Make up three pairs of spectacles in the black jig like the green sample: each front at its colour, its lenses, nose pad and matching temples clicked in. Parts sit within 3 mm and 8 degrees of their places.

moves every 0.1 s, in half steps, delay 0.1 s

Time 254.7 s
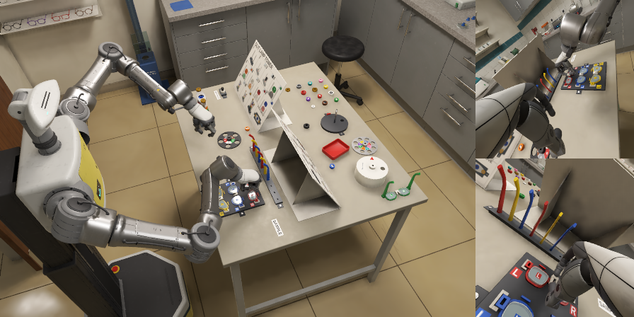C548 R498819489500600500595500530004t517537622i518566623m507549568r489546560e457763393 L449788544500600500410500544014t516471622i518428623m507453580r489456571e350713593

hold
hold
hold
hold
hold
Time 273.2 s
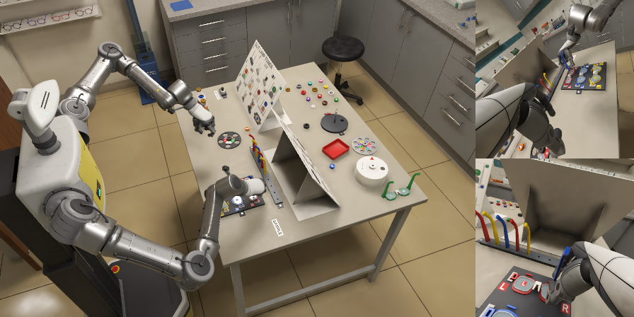C548 R500813480492593537597499523000t518539622i519563624m507549568r489547560e452768372 L449788544500600500410500544014t516471622i518428623m507453580r489456571e350713593

R452502441500502503500
R452504448
R460506465
R474508494
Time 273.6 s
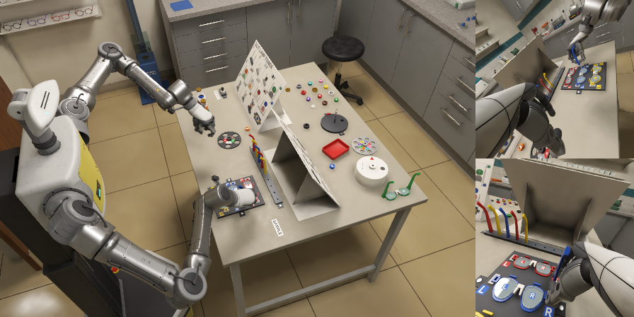C548 R490814469492593537598500522000t518539622i519563624m507549568r489547560e447771359 L449788544500600500410500544014t516471622i518428623m507453580r489456571e350713593

R485508511e504502512
R494504509498500501500
hold
hold
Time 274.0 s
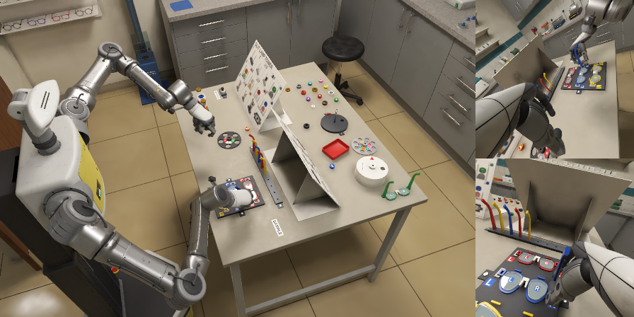C548 R488815470492593536598500522000t518539622i519563624m507549568r489547560e446772359 L449788544500600500410500544014t516471622i518428623m507453580r489456571e350714593

hold
hold
hold
R498504497
R498510497500498500500
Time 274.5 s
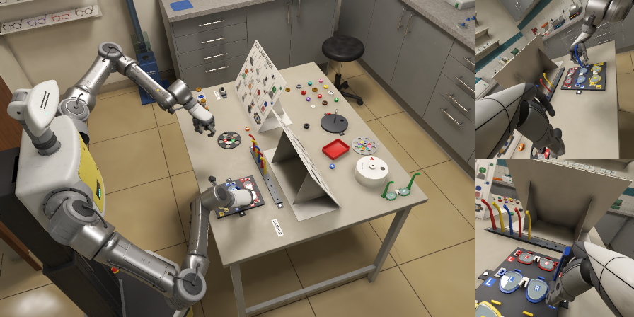C548 R488815470491593536598500522000t518539622i519563624m507549568r489547560e446772359 L449788544500600500410500544014t516471622i518428623m507453580r489456571e350713593

R496512498
R499508498
R499504498
hold
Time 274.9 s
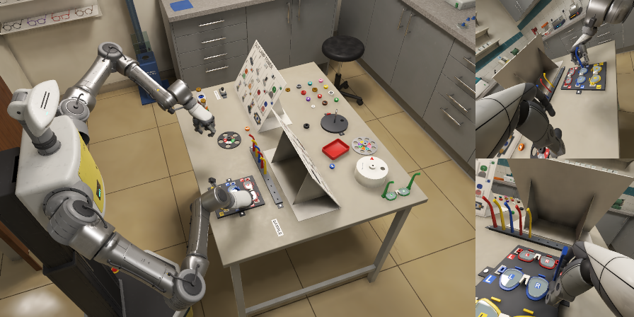C548 R487817470491593536597500523000t518539622i519563624m507549568r489547560e446773359 L449788544500600500410500544014t516471622i518428623m507453580r489456571e350713593

hold
hold
hold
R498500497
R499496498
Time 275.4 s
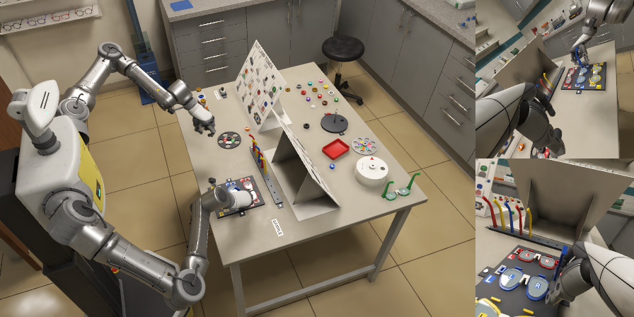C548 R487817470491593536597500523000t518539622i519563623m507549568r489547560e446773359 L449788544500600500410500544014t516471622i518428623m507453580r489456571e350713593

hold
R498500501
R498502501
R499504498
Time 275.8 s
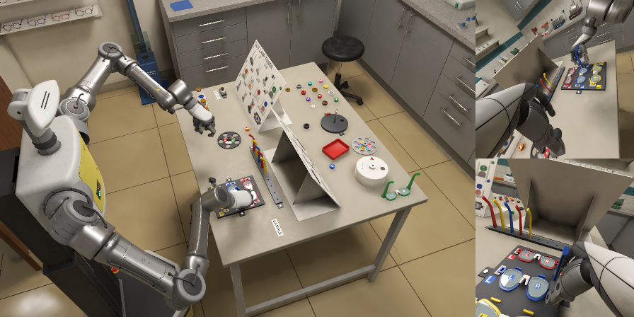C548 R487817470491593536597501523000t518539622i519563624m507549568r489547560e446773359 L449788544500600500410500544014t516471622i518428623m507453580r489456571e350713593

hold
hold
hold
hold
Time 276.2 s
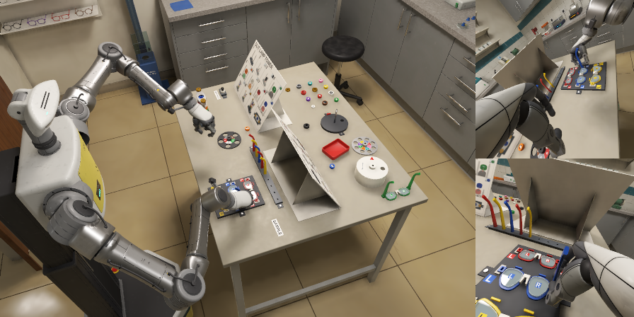C548 R487818470491593536597501523000t518539622i519563624m507549568r489547560e446773359 L449788544500600500410500544014t516471622i518428623m507453580r489456571e350713593

hold
Rt501515494i502486493m500500501r500500501
Rt502523489i504479487
R499502498t503524488i505477486
R499508498t503525488
R499510498t503525488m500500499r500500499
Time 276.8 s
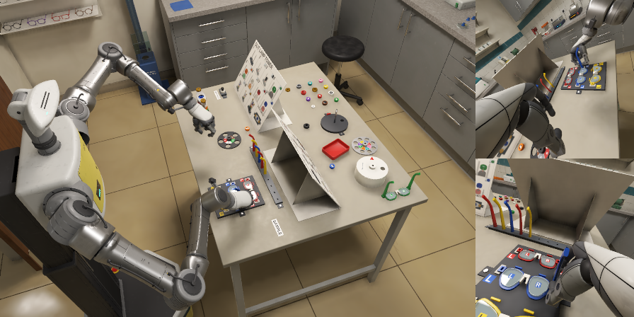C548 R487818470491593536597501523000t518540622i519562623m507549569r489547561e445773359 L449788544500600500410500544014t516471622i518428623m507453580r489456571e350713593

R498512497t503525488
R499518498t503525489
R499522498500500500500t503525489
R499526498t503525489
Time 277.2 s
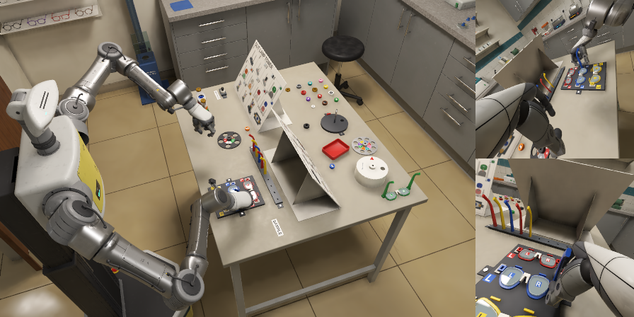C548 R487819470491593536597500523000t518539621i519562623m507549568r489547560e445774359 L449788544500600500410500544014t516471622i518428623m507453580r489456571e350713593

R499528498t503525489
Rt503525490
Rt503525490
Rt503525490
Rt503525490
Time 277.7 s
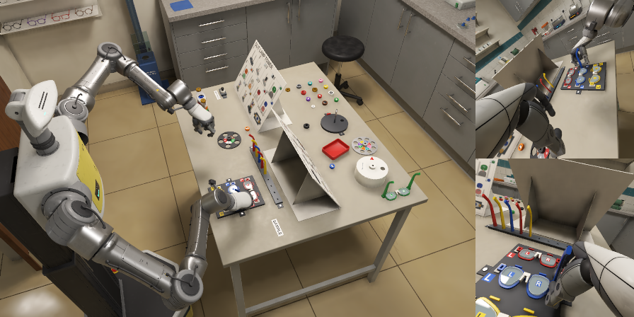C548 R488819470492593537597499523001t518538621i519562622m507549568r489547560e444774359 L448788544500600500410500544014t516471622i518428623m507453580r489456571e351714593

Rt503525490
Rt503525490
Rt502519493i503483491
R498520497t501507498i501494497
R498512497t500499500i499500500
R498506497i499501500
R496498498t500499500
R496494498t500499500i500501500
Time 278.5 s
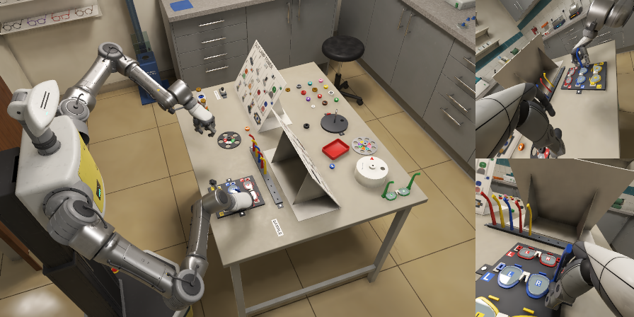C548 R488820470491593536597500523003t517536621i519562622m507549568r489547560e445775359 L449788544500600500410500544014t516471622i518428623m507453580r489456571e350714593

Rt500497500i500503500
Rt499494501i499507501m500499504r500499503
Ri499507501m500499506r500499506
Rt500497501m500500506r500499507
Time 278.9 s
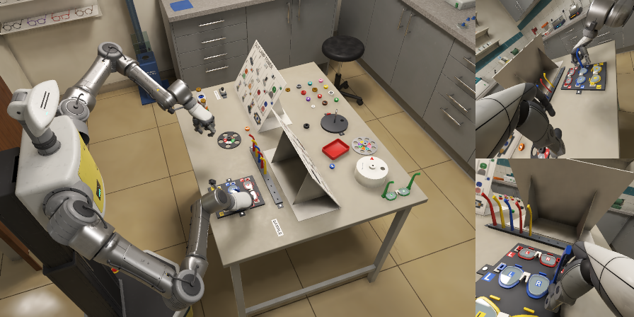C548 R487820470491593536597500523009t517532621i519567623m507548570r489546562e444775359 L449788544500600500410500544014t516471622i518428623m507453580r489456571e350713593

Rm500500507r500499506
Rm499500506r500499505
Rm499499505r500498504
R499498496
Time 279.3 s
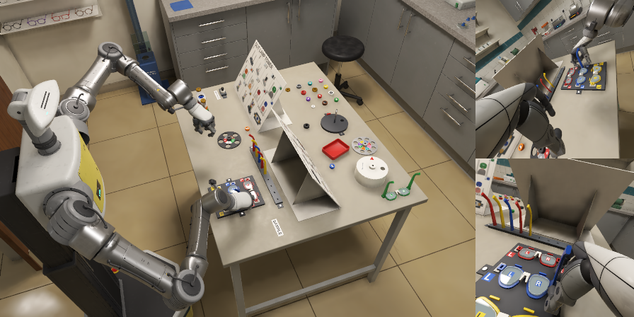C548 R487820470491593536597500523012t516531622i518571623m507547578r489544569e444775359 L449788544500600500410500544014t516471622i518428623m507453580r489456571e350713593

R502496486
R510492473m500500501e505484479
R525492460e508476470
R541492458
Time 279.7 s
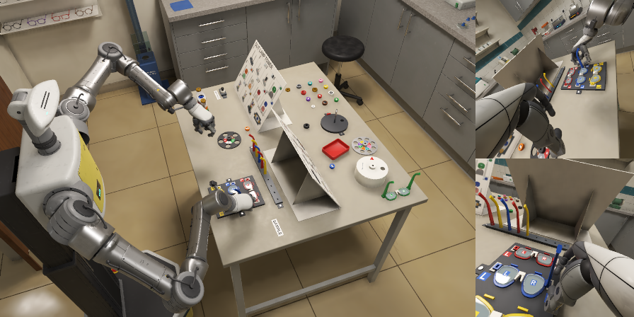C548 R489819467491593536597500523012t516531622i518571623m506547580r489543571e445773357 L449788544500600500410500544014t516471622i518428623m507453580r489456571e350713593

R561496488500498500500
R571496533
R565496566
R550496580e533490590
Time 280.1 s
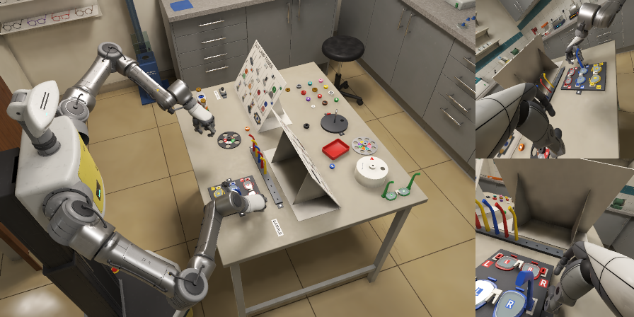C548 R502818468491593536597500524012t516531622i518571623m506547580r489543571e448769358 L449788544500600500410500544014t516471622i518428623m507453580r489456571e350713593

R537496579
R530494575500498497500
R524494571
R524496567
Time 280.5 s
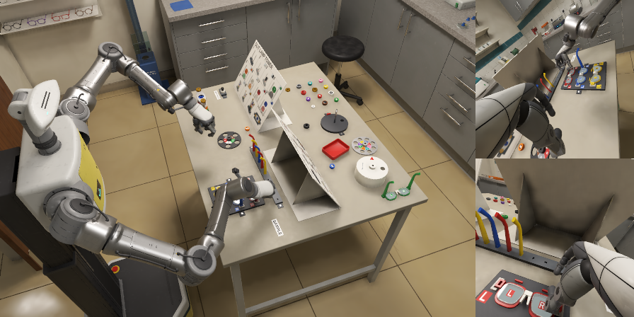C548 R510818484490593536597500525012t516531622i518571623m506547580r489543571e454767375 L449788544500600500410500544014t516471622i518428623m507453580r489456571e350713593

R522498565
R521498566
R518498566e504484581
R513502559
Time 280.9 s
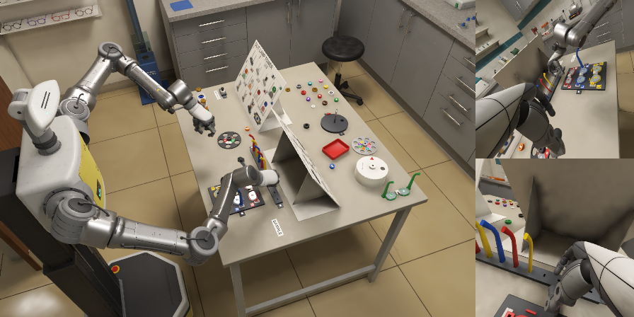C548 R515818497490593536597500525012t516531622i518571623m506547580r489543571e456765391 L449788544500600500410500544014t516471622i518428623m507453580r489456571e350713593

R506506545
R497510530
R492508513
hold
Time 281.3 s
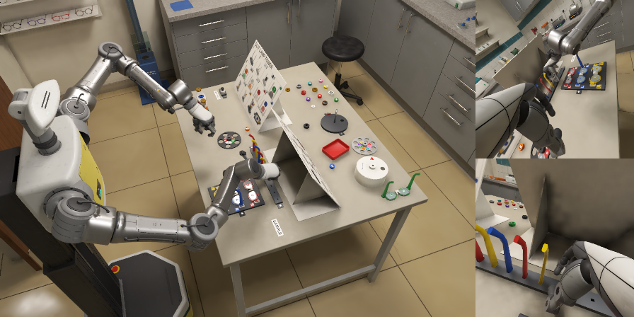C548 R517820507490593536597500525012t516531622i518571623m506547580r489543571e455764403 L449788544500600500410500544014t516471622i518428623m507453580r489456571e350713593

R496500498500498500500
R499498498
hold
hold
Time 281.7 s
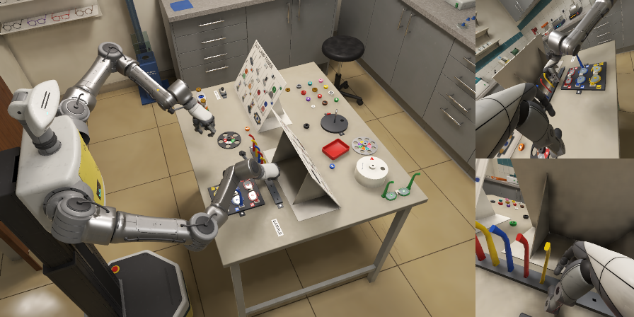C548 R516820507490593536597500526012t516531622i518571623m506547580r489543571e455764403 L449788544500600500410500544014t516471622i518428623m507453580r489456571e350713593

hold
R495498504
R493498510
R493498517
R493496517
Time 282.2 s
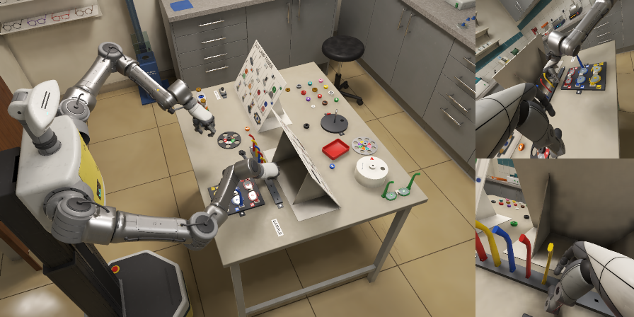C548 R516820508490593536597500526012t516531622i518571623m506547580r489543571e454764405 L449788544500600500410500544014t516471622i518428623m507453580r489456571e350713593

R495496516
R493498515
hold
hold
